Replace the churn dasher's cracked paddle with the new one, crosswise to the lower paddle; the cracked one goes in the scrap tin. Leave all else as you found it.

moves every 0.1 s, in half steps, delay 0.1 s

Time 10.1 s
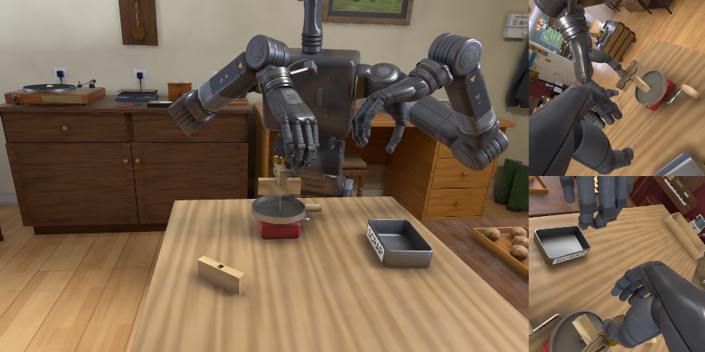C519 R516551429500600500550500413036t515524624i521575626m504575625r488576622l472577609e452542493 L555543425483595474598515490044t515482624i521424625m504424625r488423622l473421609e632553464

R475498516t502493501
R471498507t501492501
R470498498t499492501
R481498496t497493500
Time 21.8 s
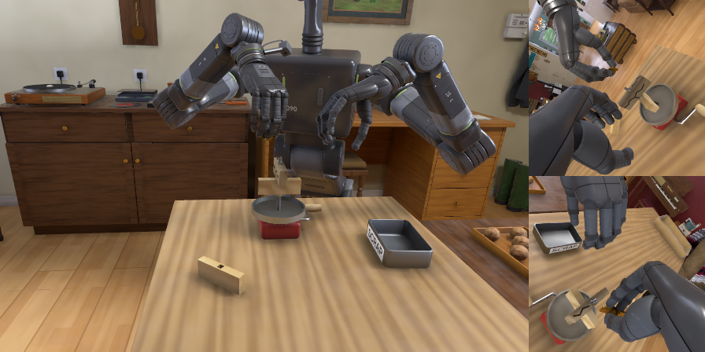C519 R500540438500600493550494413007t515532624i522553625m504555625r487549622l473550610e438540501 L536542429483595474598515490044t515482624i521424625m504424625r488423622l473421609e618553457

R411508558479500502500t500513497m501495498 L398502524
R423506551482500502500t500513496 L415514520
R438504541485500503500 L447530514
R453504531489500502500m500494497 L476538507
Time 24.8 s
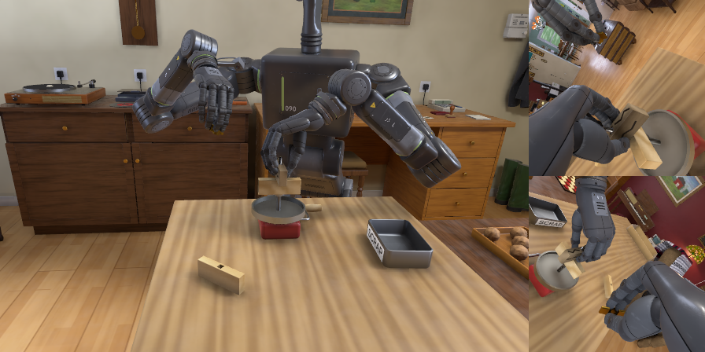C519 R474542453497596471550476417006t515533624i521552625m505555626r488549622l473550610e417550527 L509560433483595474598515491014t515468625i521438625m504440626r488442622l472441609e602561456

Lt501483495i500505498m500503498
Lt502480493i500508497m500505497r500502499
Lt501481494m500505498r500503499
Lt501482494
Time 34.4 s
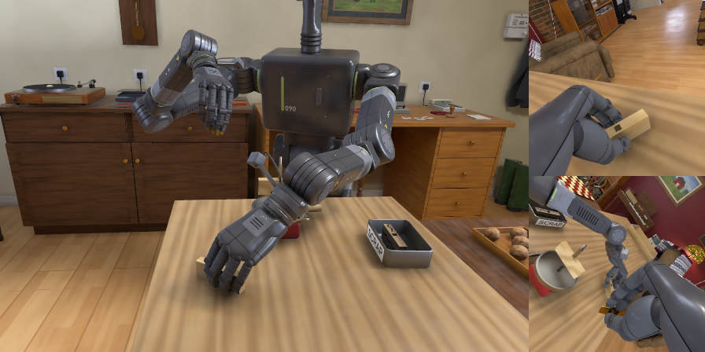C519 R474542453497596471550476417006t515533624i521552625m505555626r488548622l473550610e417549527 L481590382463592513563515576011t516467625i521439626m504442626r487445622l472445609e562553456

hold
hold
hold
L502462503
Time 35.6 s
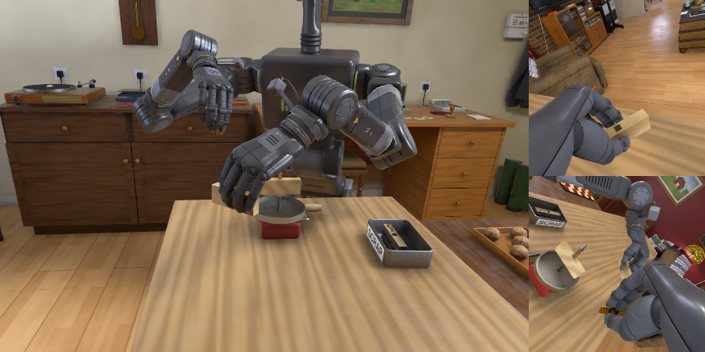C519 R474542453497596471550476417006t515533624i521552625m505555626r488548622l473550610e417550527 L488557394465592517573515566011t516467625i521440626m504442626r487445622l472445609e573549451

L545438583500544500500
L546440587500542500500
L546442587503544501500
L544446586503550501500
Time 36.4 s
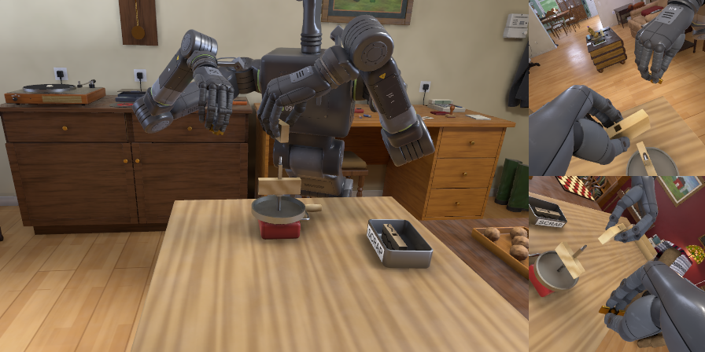C519 R474542453497596471550476417006t515533624i521552625m505555626r488548622l473550610e417549527 L507536429483592535599515508011t516467625i521440626m504442626r487445622l472445609e582547449

L506542513503508501500
L502526503
Lt498483494m500505498r501503499
L501498502
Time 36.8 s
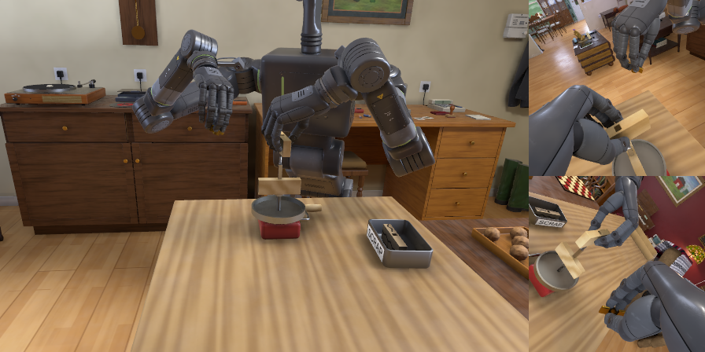C519 R474542453497596471550476417006t515533624i521552625m505555626r488548622l473550610e417550527 L509545432486592537599515501011t516467625i521440626m504442626r487445622l472445609e584554451

hold
hold
L501502502502504499500
L499506503503508498500
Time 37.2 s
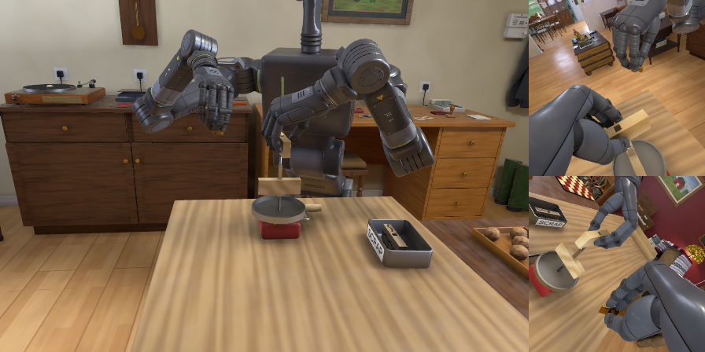C519 R474542453497596471550476417006t515533624i521552625m505555626r488548622l473550610e417550527 L509545432486592537599515501011t515467625i521440626m504442626r488445622l472445609e584554451

L498508501505508497500
L498508501503508498500
L499508503
L499510503
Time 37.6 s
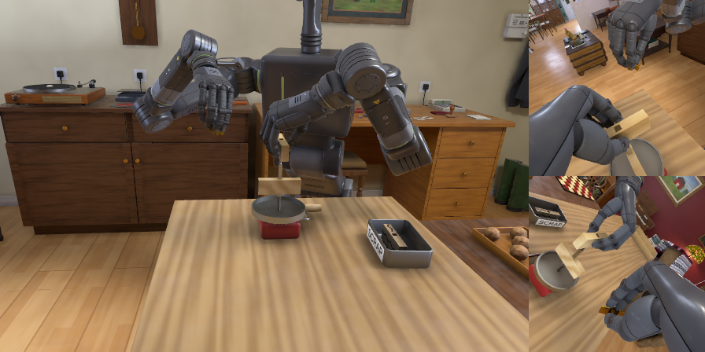C519 R474542453497596471550476417006t515533624i521552625m505555626r488548622l473550610e417550527 L508547433490591540599513496011t515467625i521440626m504442626r488445622l472445609e582553451

L501510502
L503510501
L503510501
L501508502
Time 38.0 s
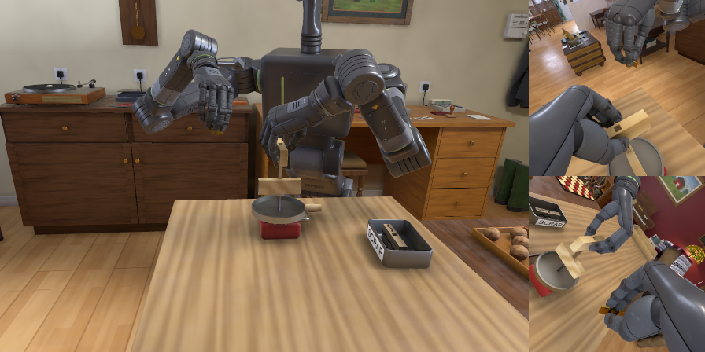C519 R474542453497596471550476417006t515533624i521552625m505555626r488548622l473550610e417550527 L508549433490591540599513495011t515467625i521440626m504442626r488445622l472445609e582555452

L501508502
L502510503
L502510503
L501510502
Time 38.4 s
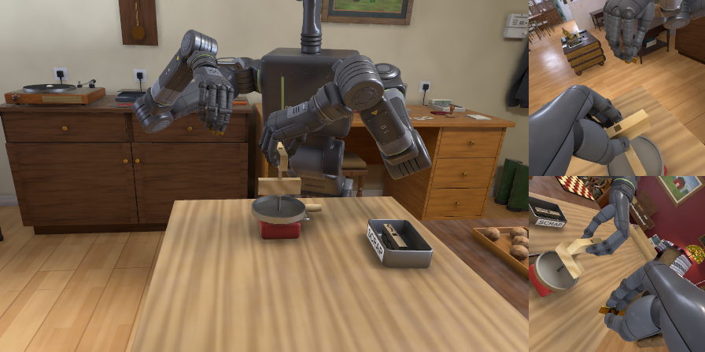C519 R474542453497596471550476417006t515533624i521552625m505555626r488548622l473550610e417550527 L508552433490591540599513495011t515467625i521440626m504442626r488445622l472445609e583556452

L501508502
L501510502
L501510502
L501510502
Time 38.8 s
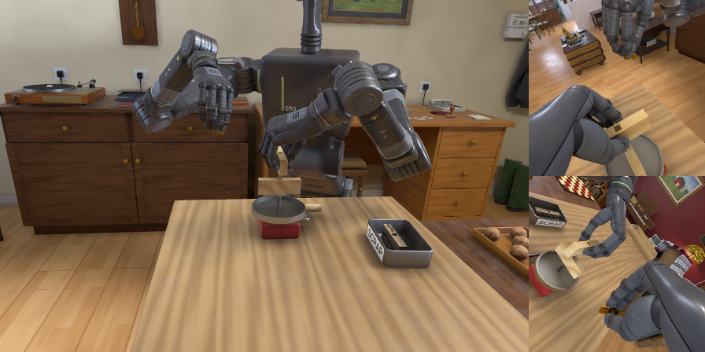C519 R474542453497596471550476417006t515533624i521552625m505555626r488548622l473550610e417550527 L508554433490591540599513495011t515467625i521440626m504442626r488445622l472445609e583558453

L501508502
L501508502
L501510502
L501510502
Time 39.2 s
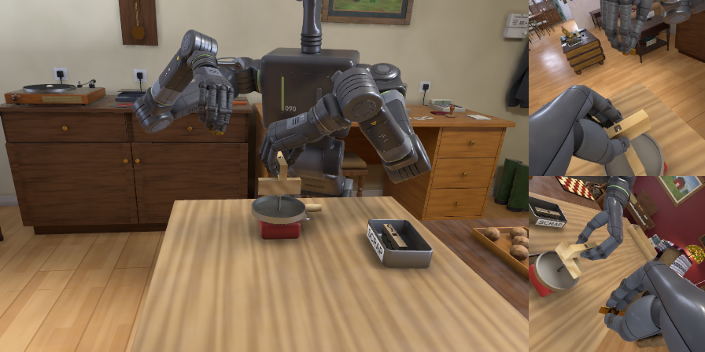C519 R474542453497596471550476417006t515533624i521552625m505555626r488548622l473550610e417550527 L508557433490591540599513495011t515467625i521440626m504442626r488445622l472445609e584559454

L501510502
L501510502r500504498
L501510502
L501508502
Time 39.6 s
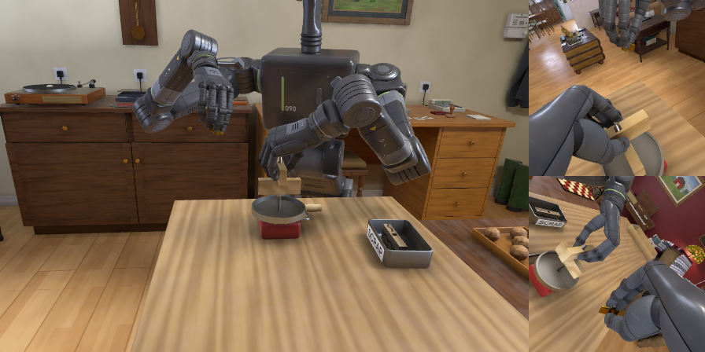C519 R474542453497596471550476417006t515533624i521552625m505555626r488548622l473550610e417550527 L508560433490591540599513495011t515467625i521440626m504442626r488445622l472445609e584560454

hold
hold
L501504502501500497500
hold
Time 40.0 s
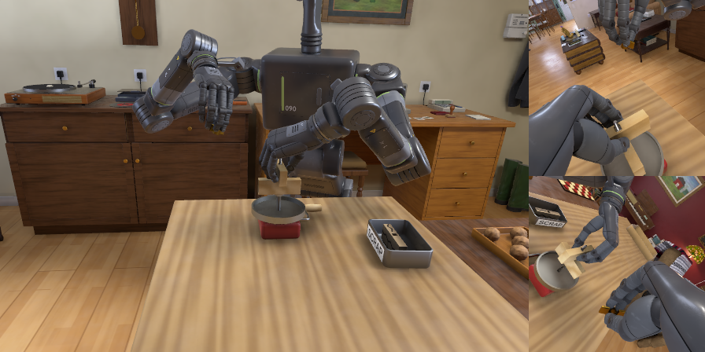C519 R474542453497596471550476417006t515533624i521552625m505555626r488548622l473550610e417550527 L508560433490591540599513495011t515467625i521440626m504443626r487446621l472445609e584561455

Rt500509497 Lt499487496i500507498m500503499r501502499
L503502501500500500500t499496499i500502499m500501500r500501500
L503500501t500501500i500499500m500499500r500499500l500499500
Lt500501500i500499500m500499500l500498500
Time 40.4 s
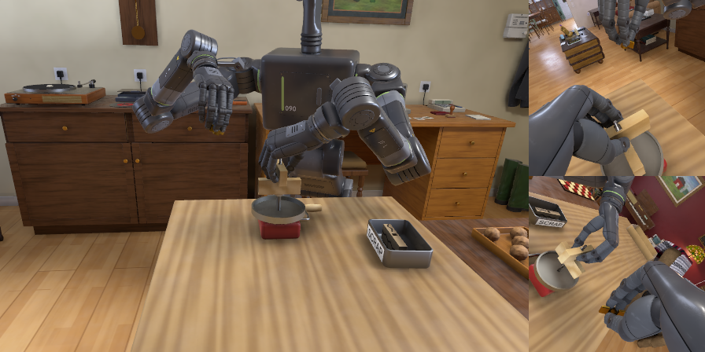C519 R474542453497596471550476417006t516533624i521553625m505555626r488548622l473550610e417550527 L508560433490591540599512495012t516467625i522440626m504442626r488445621l472445609e584560454

R502496503 L501492502t500502500i500498500m500498500r500498500l500497500
L502462503t500502500i500498500m500497500r500497500l500497500
R504496499502496499500 L502430503t500505500i500495500m500493500r500493500l500493500
R523494487507478496500 L508408502t500509500i500490500m500488500r500488500l500486500e495444477
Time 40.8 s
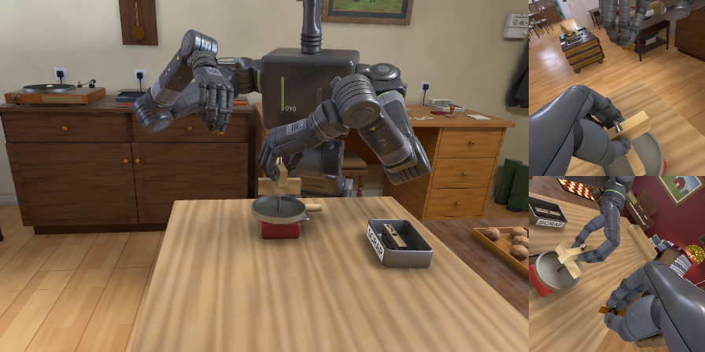C519 R474542453497596471550476417006t516533624i521553625m505555626r488548622l473550610e417550527 L508558433491591540599512495017t516470625i522437626m504440626r487443621l472442609e584559454

R543492474514458493500 L521404498497500499500t499513500i500486500m500486500r500484500l500485500e516432473
R560490460519444490500 L550420496482500502500t499516500i500484500m500485500r500482500l500481500e543448479
R568488455521436488500 L579450493467498505500t500514499i499487499m500486499r500487501l500484500e578470492
R572488453523432487500t499511497i499497499m500493496 L598480493460496505500r500488500l501490500e606488504
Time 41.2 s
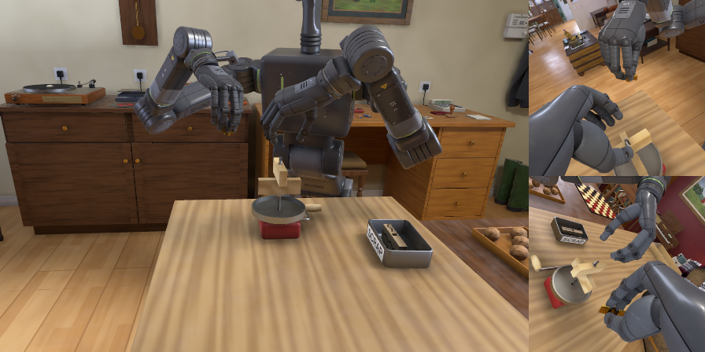C519 R482541448509598481570480431006t516533624i521553625m505555626r488548622l473550610e423548518 L513539432490593535599512495045t515483625i522422626m504424626r487426622l472425610e587547449

R571488455521432488500t499512497i499496499 L603502492457496504500i500497500r500493500l501496500e609506517
R566492459519436490500t499513496 L597514494460498505500m500498500l500497500
R558492462518442491500i500495498e590438426 L587512493464500504500
R550498467516450492500e581426442 L579512493468498502500
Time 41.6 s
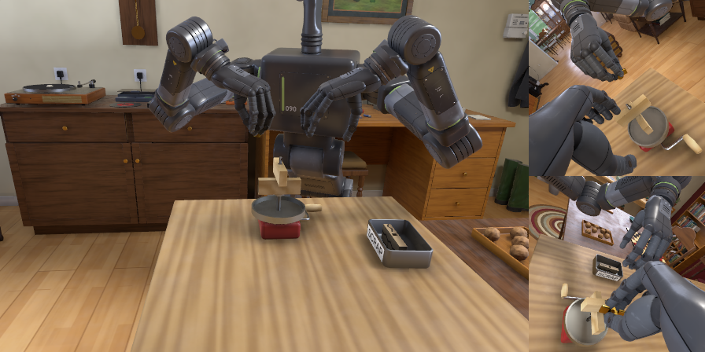C519 R498539439521598506594482470006t516534624i521553626m504555625r488548622l473550610e440540499 L534539429486599505599514493062t515492624i521415625m504415625r487414622l473413610e610548452

R540508474514458493500e582432453 L578512494468498502500l500499499
R527524482508472494500e567464468 L570512497472498502500l500498499
R513538491503486498500e536498486 L555508497477500501500
R502536499e508514497 L532504498486500500500l499497499
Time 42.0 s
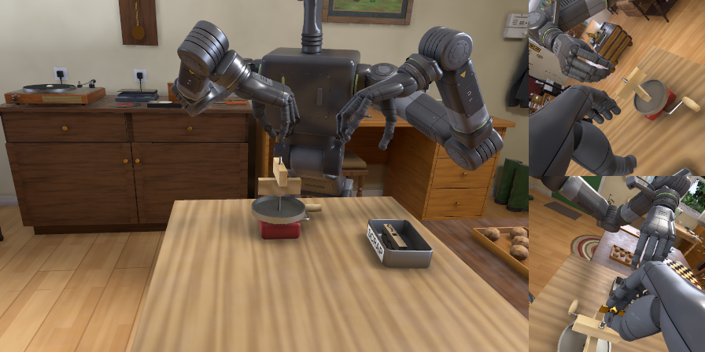C519 R508541434522595523598478499005t516534624i521553625m504555625r488548622l473550610e457528489 L551542426484597481599515491063t515492624i521415626m504415625r487414622l473413610e627551461

R496518501 L510500501l499497499
R497502502499502498500 L499498503
L499498503500500500500
R499498503
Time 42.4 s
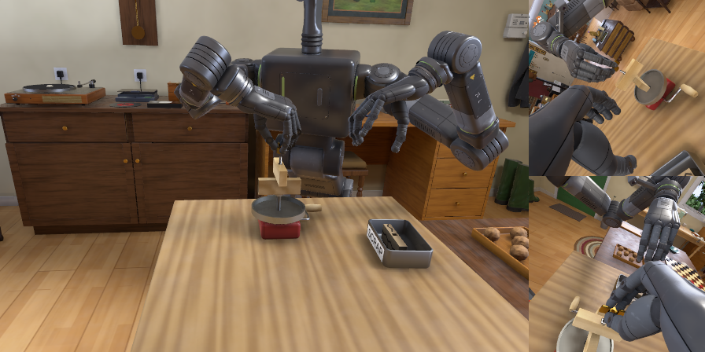C519 R508546433522595524597478500005t516534624i521553625m504555625r488548622l473550610e458530489 L555542425484595474599514490063t515492624i521415626m504415625r487414622l473413610e632552464

R499498503502500499500t498512496m500492496
R502502503505500497500
R502506503505498497500 L498498504
R499508503
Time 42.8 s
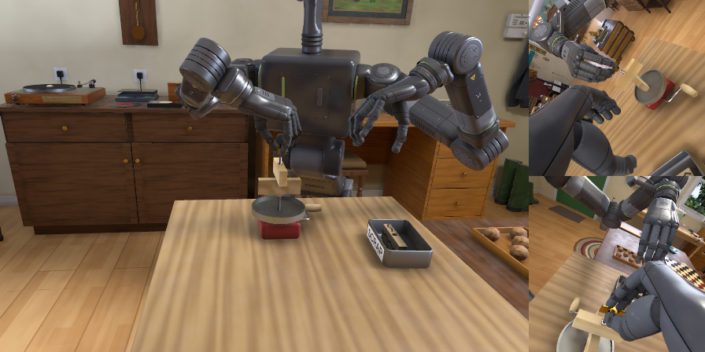C519 R509546433523594525597476500005t516534624i521553625m504555625r488548622l473550610e458530489 L556542425484595474599514490063t515492624i521415626m504415625r487414622l473413610e632552464

R499506503
R499508503
R498508504
R499498503
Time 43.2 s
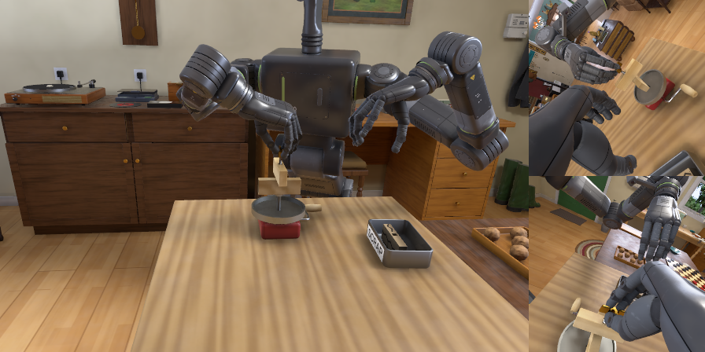C519 R509548433523594527597476501005t516534624i522553625m503555625r488548622l473550610e459531489 L556542425484595475599514490063t515492624i521415626m504415625r487414622l473413610e632552464

hold
R498498504
R498498504t497511497
hold
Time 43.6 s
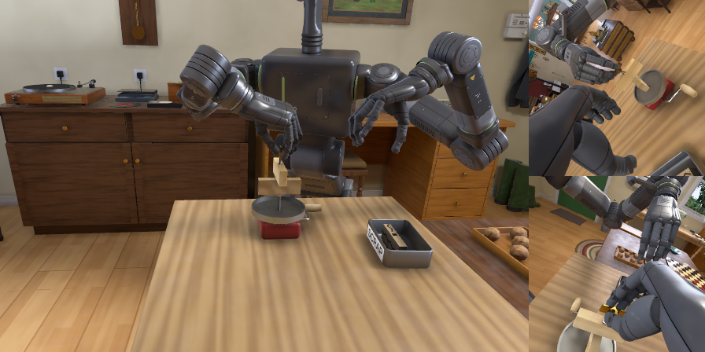C519 R509548433523594527597476501005t516534624i522553625m503555625r488548622l473550610e459531489 L556543425484595475599514490063t515492624i521415626m504415625r487414622l473413610e632552464

hold
Ri499496499
R498496504t496508497i499497499m501494497
R498494504500502500500
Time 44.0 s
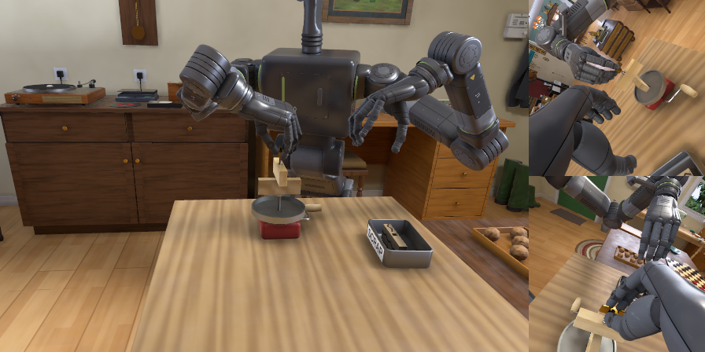C519 R509548433523594527597476501006t515534624i521553625m503555625r488548622l473550610e459531489 L556542425484595475599514490063t515492624i521415626m504415625r487414622l473413610e632552464

hold
R498498504t497509497
R498502504
R498506504
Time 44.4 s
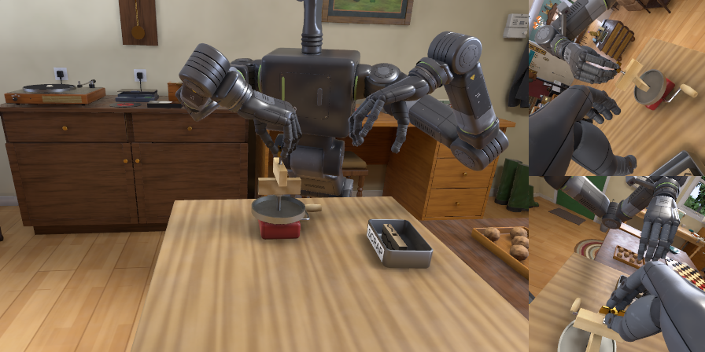C519 R508548433523594526597476500006t514533624i521552625m504555625r487549622l473550610e458531489 L556542425484595475599514490063t515492624i521415626m504415625r487414622l473413610e632552464

R498508504
R499508503
R499508503
R499508503
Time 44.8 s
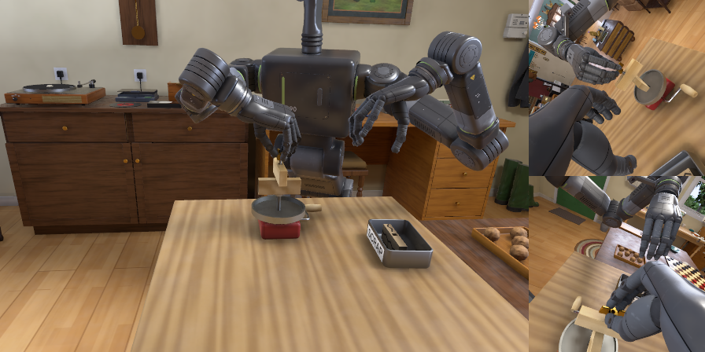C519 R508550433523594526597476500006t514533624i521552625m504555625r487549622l473550610e458533489 L556542425484595475599514490063t515492624i521415626m504415625r487414622l473413610e632552464

R498506504
hold
hold
Rt499505499i500499500m500497499
R499498503t500499500i500499500m500499500r500500501
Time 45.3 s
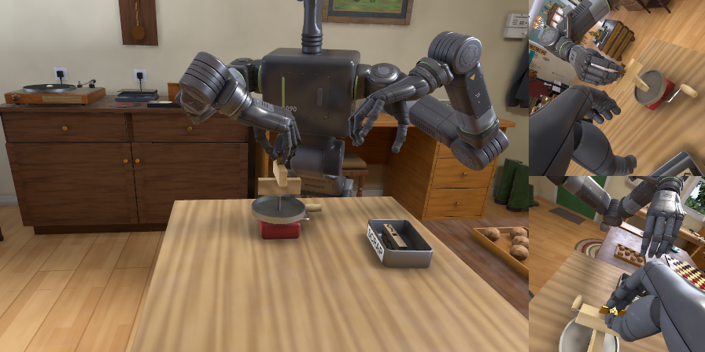C519 R508551433523594526597476500007t515532624i521553626m504556626r487549622l473550610e458533489 L556543425484595475599514490063t515492624i521415626m504415625r487414622l473413610e632552464

R499496503i500501500m500501500r500501500l500501500
R499496503t500498500i500502500m500502500r500502500l500502500
R501496504493500504500t500498500i500503500m500502500r500504500l500503500
R503494505488500510500t500497500i500503500m500503500r500504500l500504500
R509496506480500518500t500493500i500512500m500509500r500511500l500512500
R513496506474498522500t500489500i500517500m500514500r500520500l499520500
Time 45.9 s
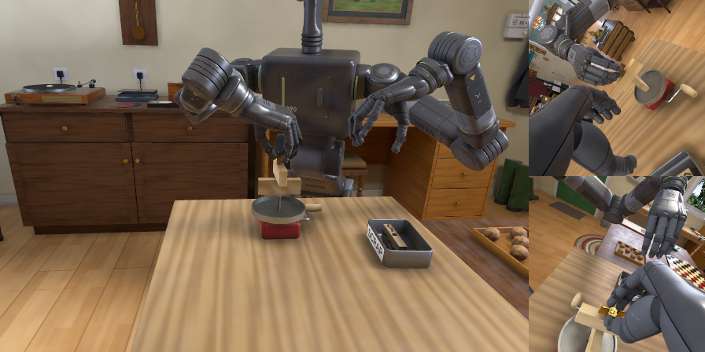C519 R509551433520595522598480501013t514529625i521555625m504558626r488552622l473553610e457533490 L555543425484595475599514490063t515492624i521415626m504415625r487414622l473413610e632552464

R514498507470498524500t501489500i500517500m500514500l500521500
R514498507472500523500t501494500r500510499l500513500
R512498514484500515500r500507499l501506499
R508498523
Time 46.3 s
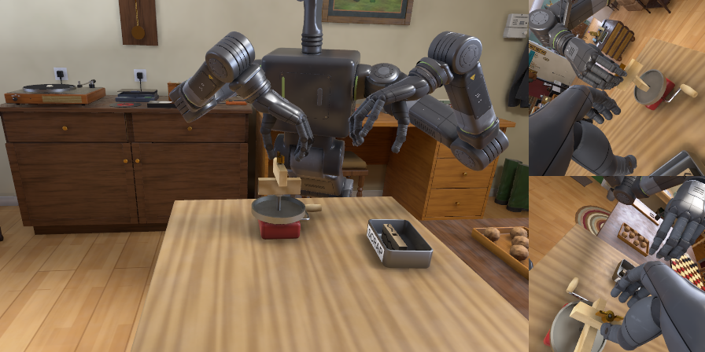C519 R511551433502600503600497504041t515518625i521574626m504574626r487571622l472575610e454533491 L556542425484595475599514490063t515492624i521415626m504415625r487414622l473413610e632552464

R512500526
R517498522l500501500
R524498515t500501500e503498498
R529498507t501504500
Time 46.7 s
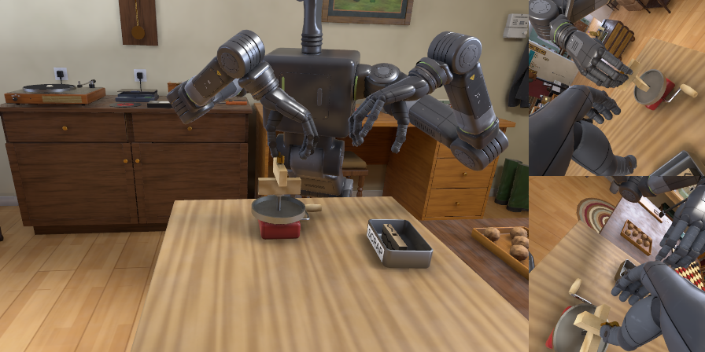C519 R514551437500600501600500504045t514515625i521575626m504575626r487576621l473577609e452534492 L555543425484595475599514490063t515492624i521415626m504415625r487414622l473413610e632552464

R529496497
R527496490t501506499
R518498481t500507499
R511498476t499506499
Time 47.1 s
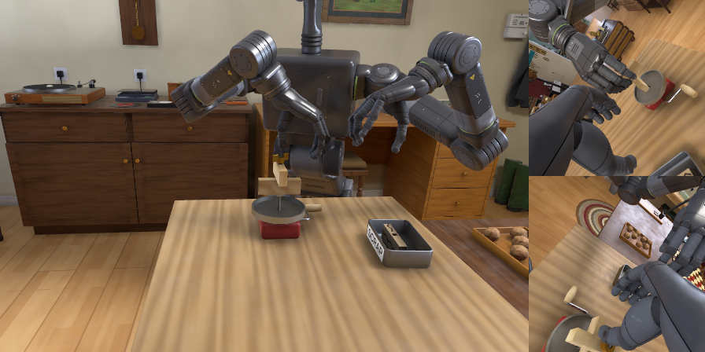C519 R520551437500600501600500504044t516516625i521575626m504575626r487576621l473578609e455533490 L556542425484595474599514490063t515492624i521415626m504415625r487414622l473413610e632552464

R500498474
R492498474t497503500
R484498479t497501500
R478498485t496499500
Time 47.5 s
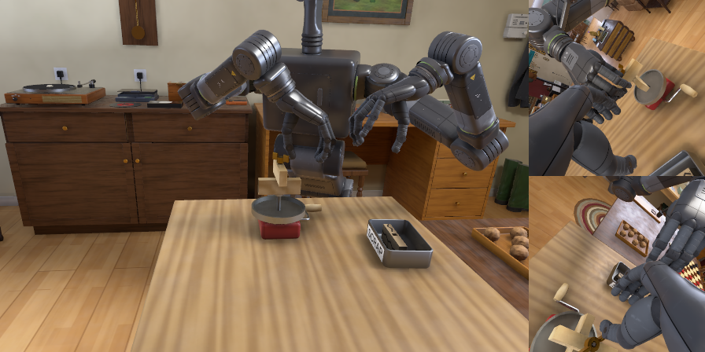C519 R521551431500600501600500504038t517522624i521575626m504575626r487576621l473578609e460530488 L556542425484595474599514490063t515492624i521415626m504415625r487414622l473413610e632552464

R473500492t496497500
R470500498t497495500
R469498508
R472498516t498493501
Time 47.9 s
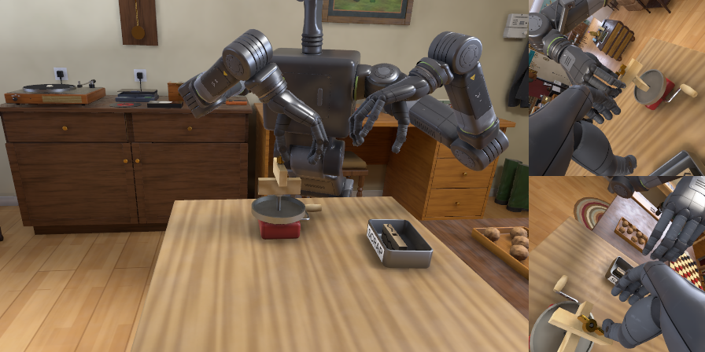C519 R516551429500600501600500504036t515524624i521575626m504575626r487576621l473578609e460529488 L556542425484595475599514490063t515492624i521415626m504415625r487414622l473413610e632552464

R481498522t499493501
R489498527t500493501
R494498520t502494501
Rt504495501
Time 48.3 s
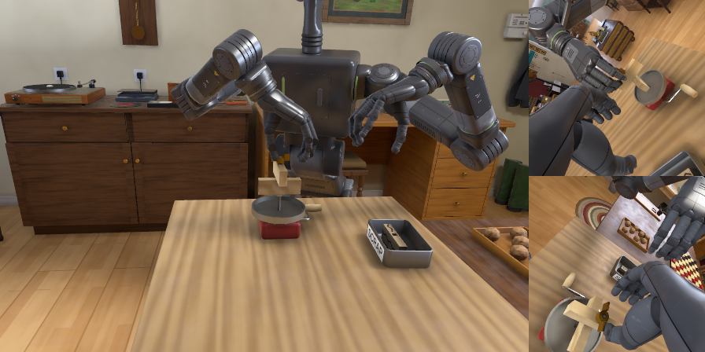C519 R512551432500600501600500504041t511519624i521575626m504575626r487576621l473578609e454532490 L555543425484595475599514490063t515492624i521415626m504415625r487414622l473413610e632552464

Rt505497500
Rt505499500
Rt505500500
Rt504501500
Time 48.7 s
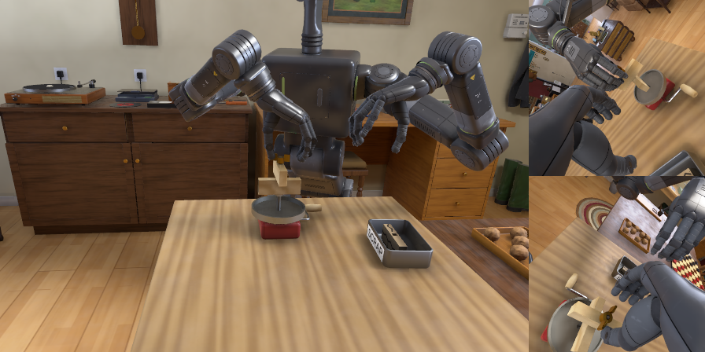C519 R512551433500600501600500504045t513515625i521575626m504575626r487576621l473578609e454532490 L556543425484595475599514490063t515492624i521415626m504415625r487414622l473413610e632552464

Rt504502500
hold
Rt504502500
Rt504503500
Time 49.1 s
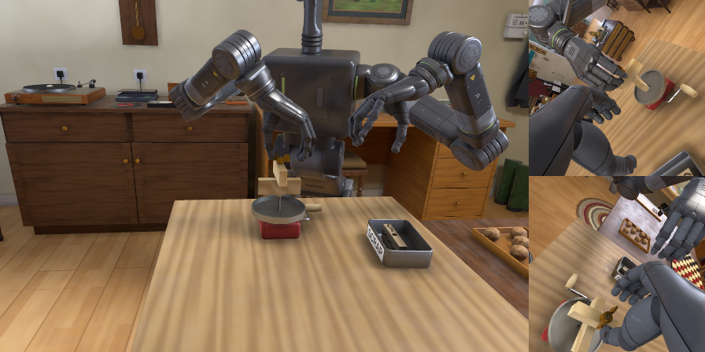C519 R512551433500600501600500504044t515516625i521575626m504575626r487576621l473578609e454532490 L555543425484595475599514490063t515492624i521415626m504415625r487414622l473413610e632552464

hold
Rt503504500
hold
hold
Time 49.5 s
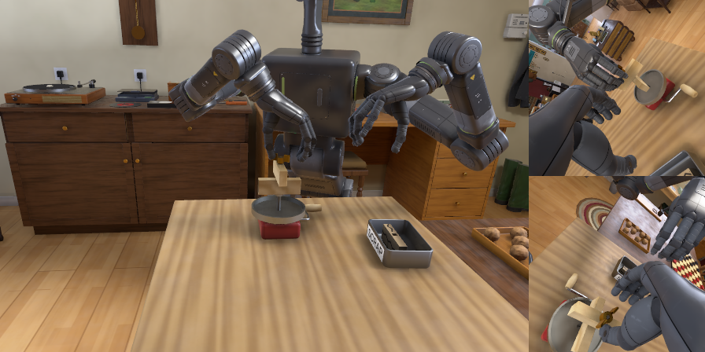C519 R512551433500600501600500504043t516517625i521575626m504575626r487576621l473578609e454532491 L555542425484595475599514490063t515492624i521415626m504415625r487414622l473413610e632552464

R499498506t502504499
R503498515498502501500
R505498526
R511496528497500499500
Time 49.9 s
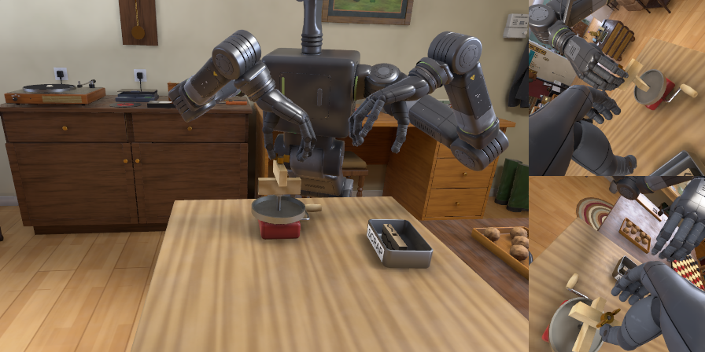C519 R512551434500600501600500503043t515518624i521575626m504575626r487576621l473578609e453533491 L556543425484595475599514490063t515492624i521415626m504415625r487414622l473413610e632552464

R520496523t502504500
R526498514t502504500
R528500506
R527500497e518490491
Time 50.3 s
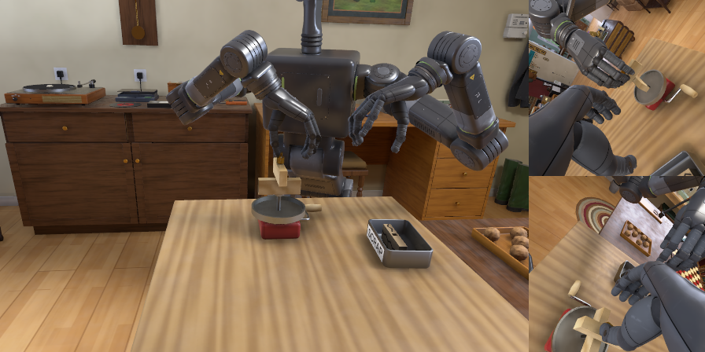C519 R515551438500600499600500503042t516518624i521575626m504575626r487576621l473578609e452535492 L555542426484595474599514490063t515492624i521415626m504415625r487414622l473413610e632552464

R526498488
R517496479t498504500
R510498475
R500498474t496502500
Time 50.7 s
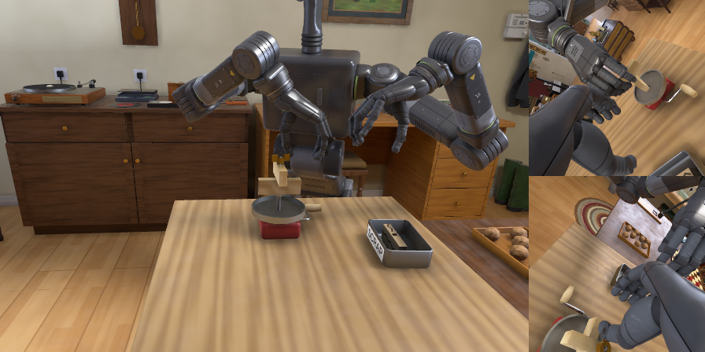C519 R521551435500600500600500503040t519520624i521575626m504575626r487576621l473578609e456533490 L556542425484595475599514490063t515492624i521415626m504415625r487414622l473413610e632552464

R492498477t496500500
R482498480t495498500
R477498484
R473498492t496496500
